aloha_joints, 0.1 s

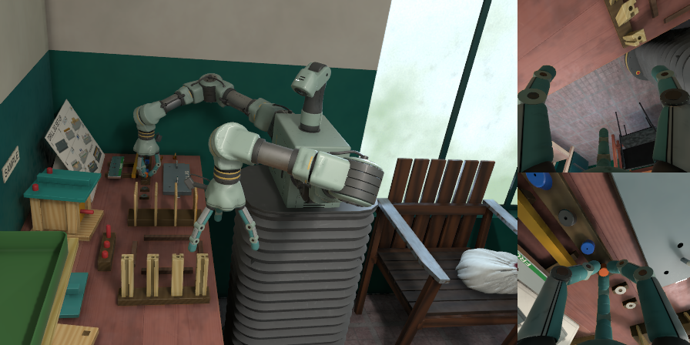R joints 104 54 -120 88 124 -85 -63, 521 -389 40, 0 -1 -100, -48 88 0, 12, tips 0 -14 146, 12 7 146, -12 7 146. L joints -5 118 22 112 -96 114 -98, 339 419 288, 0 0 -100, 0 -100 0, 142, tips 0 82 147, 71 -41 147, -71 -41 147. Torso joints 311. Base. Camera 502 1395 946, -21 -87 -44, -98 18 10
[-0.083, 2.055, 0.387, 1.957, -1.676, 1.998, -1.711, 1.00, 0.000, 0.082, 0.147, 0.071, -0.041, 0.147, -0.071, -0.041, 0.147, 1.822, 0.939, -2.100, 1.532, 2.165, -1.492, -1.108, 0.09, 0.000, -0.014, 0.146, 0.012, 0.007, 0.146, -0.012, 0.007, 0.146, 0.311, 0.000, 0.000, 0.000]

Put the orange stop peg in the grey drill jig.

[-0.083, 2.055, 0.387, 1.957, -1.676, 1.998, -1.711, 1.00, 0.000, 0.082, 0.147, 0.071, -0.041, 0.147, -0.071, -0.041, 0.147, 1.850, 0.945, -2.099, 1.545, 2.187, -1.523, -1.092, 0.00, 0.000, -0.013, 0.145, 0.009, 0.006, 0.145, -0.009, 0.005, 0.145, 0.311, 0.000, 0.000, 0.000]
